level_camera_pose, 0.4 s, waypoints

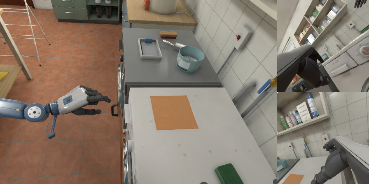R 284 420 90, 16 53 83, 97 -24 -3, 136, tips 21 -15 175, 30 148 177, 6 149 178, -18 150 173, -40 147 146. L -110 675 494, 73 59 34, -56 80 -21, 41, tips 21 -24 177, 21 -110 178, 9 -61 105, -14 -57 94, -31 -55 85. Camera 1511, 7 75 66, 100 -10 0
R571605273516553583597476497136t500500500i500500500m500500500r500500500l500500500 L472669373573559534444580479041t500500500i500500500m500500500r500500500l500500500

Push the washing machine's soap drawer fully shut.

done
